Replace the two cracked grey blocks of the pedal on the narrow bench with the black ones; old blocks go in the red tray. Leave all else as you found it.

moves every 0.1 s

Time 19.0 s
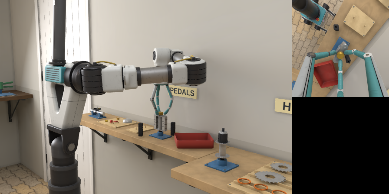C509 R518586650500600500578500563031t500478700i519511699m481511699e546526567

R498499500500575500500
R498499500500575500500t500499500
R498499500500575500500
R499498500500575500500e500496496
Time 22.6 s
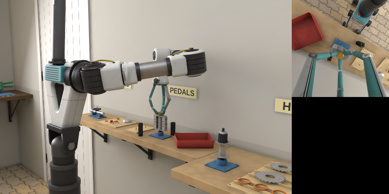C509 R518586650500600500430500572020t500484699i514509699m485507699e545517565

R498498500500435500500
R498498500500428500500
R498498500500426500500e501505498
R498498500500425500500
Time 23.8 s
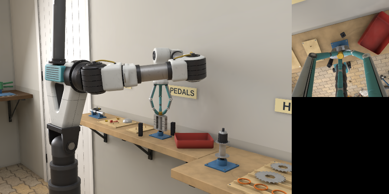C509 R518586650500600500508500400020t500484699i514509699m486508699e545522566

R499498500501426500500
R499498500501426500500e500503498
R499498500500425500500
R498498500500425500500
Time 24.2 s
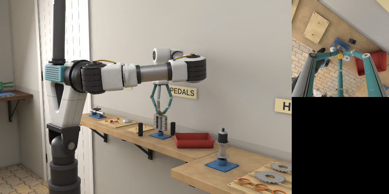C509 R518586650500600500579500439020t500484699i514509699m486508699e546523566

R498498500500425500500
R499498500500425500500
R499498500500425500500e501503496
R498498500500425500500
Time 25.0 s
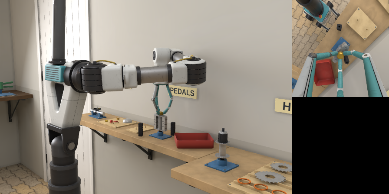C509 R518586650500600500562500579020t500484699i514509699m485508699e546526567

R498498500500448500500t500503499i496497499m505498499
Rt500499500i501500500m499500500
Rt500499500i501500500m499501500
R499499500500497500500t500498500i502500500m499501500
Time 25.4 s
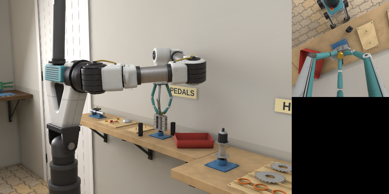C509 R518586650500600500521500598024t500482699i515510699m483508699e546525567

Rt500498500i502501500m499501500
Rt500498500i502501500
Rt500498500m498501500
R498499500500504500500t500498500i501501500m499502500
R498499500500523500500i501501500m499502500
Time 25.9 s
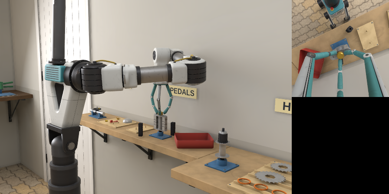C509 R518586650500600500521500598029t500479699i518511699m481510699e546525567

R498499500500546500500i501500500
R499499500500563500500i501500500
R499499500500571500500t500499500
R499499500500574500500e500496496
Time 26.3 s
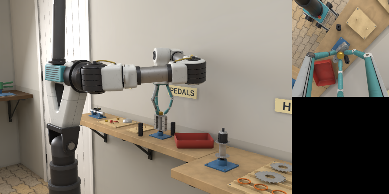C509 R518586650499600500564500577031t500478699i519511699m481511699e546525566

R498498500500575499500
R498498500500575499500
R498498500500575500500
R498499500500575500500
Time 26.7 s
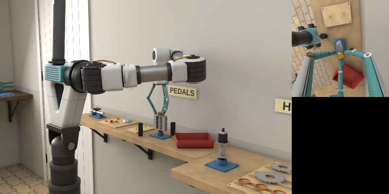C509 R518586650500600500600500495032t500477699i519511699m481511699e546524566

R499499500500575500500e500497497
R498499500500574500500
R498499500500574500500
R498499500500575500500
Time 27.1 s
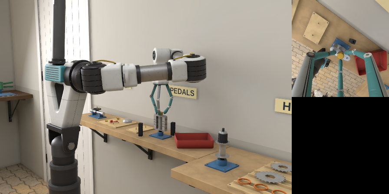C509 R518586650500600500564500423032t500477699i519511699m481511699e546523566

R499499500500575500500e500496496
R499499500500575500500
R499499500500575500500
R498499500500575500500
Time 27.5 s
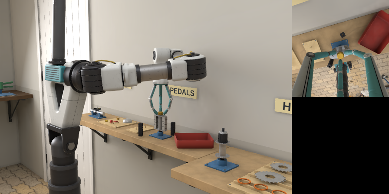C509 R518586650500600500496500400032t500477699i519511699m481511699e545522566

R498498500499575500500
R498498500499574500500e499494500
R498498500499574500500
R499499500500575499500
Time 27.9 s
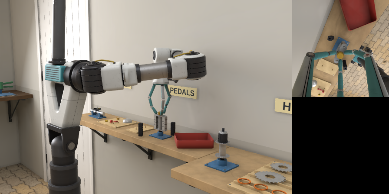C509 R518585650500600500417500444032t500477699i519511699m481511699e545520566

R499500500500575499500
R499499500500575500500
R498499500500575500500e500496496
R498499500500575500500
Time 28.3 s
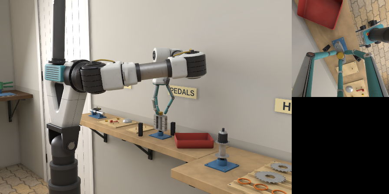C509 R518586650500600500403500524032t500477699i519511699m481511699e545519566

R499499500500571500500
R498498501500552500500
hold
R498499500
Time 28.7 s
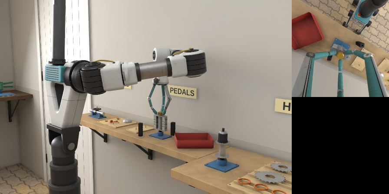C509 R518586650500600500436500577032t500477699i519511699m481511699e545518566

Rt500502500i498499500m502498500
Rt500504500i496498500m504497500
hold
Rt500504500i497498500m504498500
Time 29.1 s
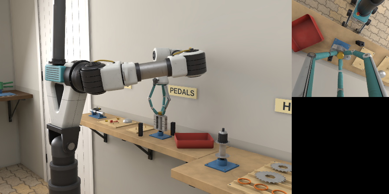C509 R518586650500600500438500579024t500481699i516509699m484509700e545518566

Rt500500501i499499500m502499499
Rt500504499i493496498m508496498
Rt500509497i488493496m513493495
Rt500511496i486492495m516491494
hold
Rt500507498i489494496m511493496
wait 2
R499498500500477500500t500506498i490495496
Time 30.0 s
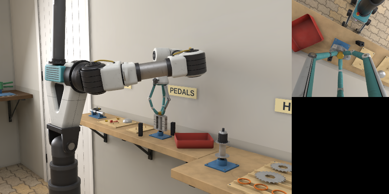C509 R518586650500600500438500578021t500483699i514508699m486508699e545518565

R499498500500454500500m510494496e500501499
R499498500500435500500i491495496
R499498500500428500500t500505498i492494497m511496496
R498499500500426500500
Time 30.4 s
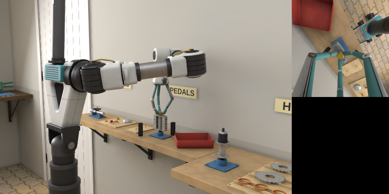C509 R518586650499600500402499522021t500483698i514509699m485508699e545518566

R499498500500425499500i493494497
R499498500500425499500t500505499m510496497
R498498500501425500500e501504497
R498498500500425500500
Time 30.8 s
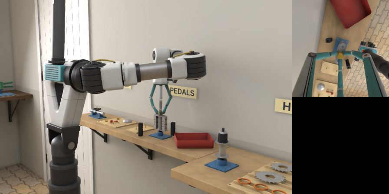C509 R518586650500600500418500442021t500482699i514509699m485508699e545520566

R499498500500425500500
R499498500500425500500
R498498500500425500500
R498498500500426500500e501505497
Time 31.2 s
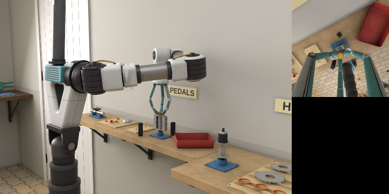C509 R518586650500600500488500401021t500482699i514509699m485508699e545522566

R498498500501426500500
R498498500501425500500
R498498500500425500500e500502499
R498498501500425500500
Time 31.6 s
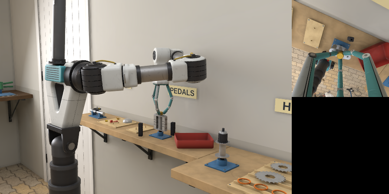C509 R518586650500600500565500424021t500482699i514509699m485508699e546523566

R498498501500425500500
R498498500500425500500
R498498500500425500500i492493497m511496496
R498498500500425500500t500504499e501504497
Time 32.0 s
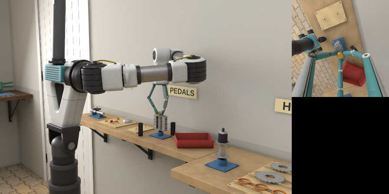C509 R518586650500600500600500497021t500483699i515509699m486508699e546524567

R498498500500425500500
R498498500500425500500i492494497
R498498500500425500500m510496497
R498498500500425500500e500502498
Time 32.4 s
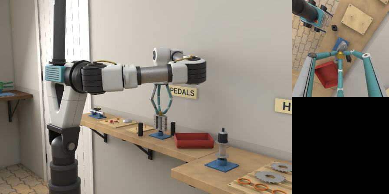C509 R518586650500600500577500564021t500482699i515508699m486508699e546525567

R498498500500429500500t500503499i494496498m507497498
R498498500500448500500t500501499i498498499m503499499
Rt500499500i501500500m499500500
R499499500500489500500t500499500i502500500m499501500
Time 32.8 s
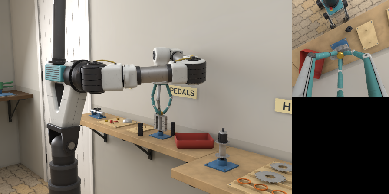C509 R518585650500600500522500598024t500481699i515509699m484508699e546525567

Rt500498500i502501500m499501500
Rt500497500i502501500m499502500
Rt500498500
Ri502501500m498501499
R498499500500504500500t500499501m498501500
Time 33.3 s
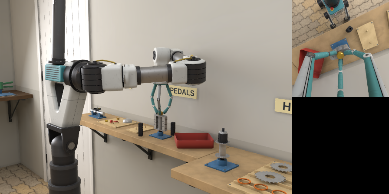C509 R518585650500600500521500598029t500479699i518510699m483510699e546526567

R498499500500523500500
R498499500500545500500
R498498500500563500500
R499498500500571500500e500496497
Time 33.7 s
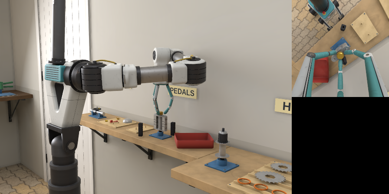C509 R518586650500600500555500583031t500478700i519511699m481511699e546526567

R499498500500574500500
R499499500500575500500
R498499500500575500500
R498499500500575500500
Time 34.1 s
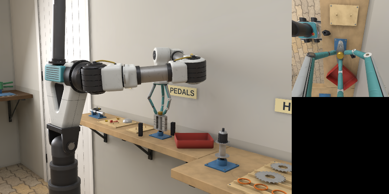C509 R518585650500600500599500516031t500478700i519511699m481511699e546524566

R498499500500575500500e500496496
R498499500500575500500
R498499500500575500500
R498499500499575500500
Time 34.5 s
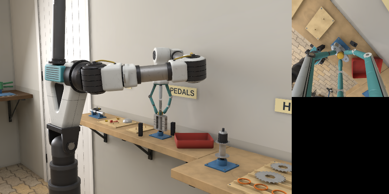C509 R518586650500600500578501437031t500478700i519511699m481511699e546523566

R499499500499575500500
R499498500500574500500e499495499
R499498500500574499500
R498498500500575499500
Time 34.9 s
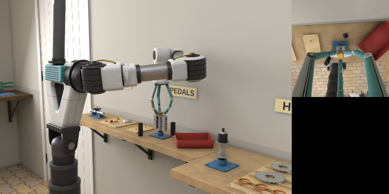C509 R518585650500600500506500400031t500478700i519511699m481511699e545522566

R498500500500575500500
R498500500500575500500e500496497
R499499500500575500500
R498498499500575500500
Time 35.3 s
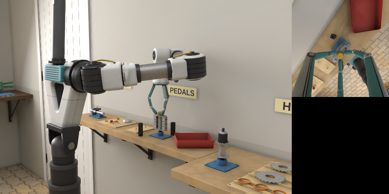C509 R518586650500600500430500428031t500478700i519511699m481511699e545520566

R498498500500575500500
R498499500500574500500
R499499500500574500500e499494499
R499499500500575500500
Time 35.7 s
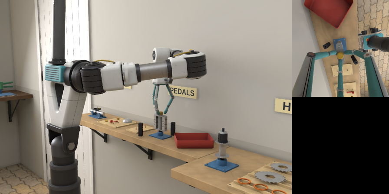C509 R518586650500600500400500503031t500478700i519511699m481511699e545519566

R499498500500575500500
R498499500500571500500
R498499500500552500500
hold
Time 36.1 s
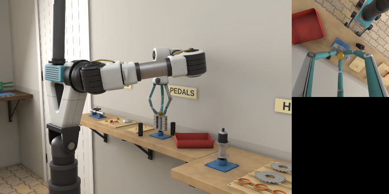C509 R518585650500600500431500572031t500478700i519511699m481511699e545517565

hold
Rt500503500i499499501m502499500
Rt500506500i497498501m504497500
Ri496498500
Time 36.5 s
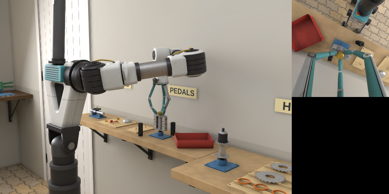C509 R518585650500600500438500579027t500481700i518510700m483510699e545517565

Rt500501500i499500500m501500500
Rt500504498i495497498m505497498
Rt500506497i493496497m507496497
Rt500505498i495497498m505497498
Rt500505499i494497498m506496498
Rt500506499i493496498m507495498
Rt500507498i492496497m508495497
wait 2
R499498501500477500500
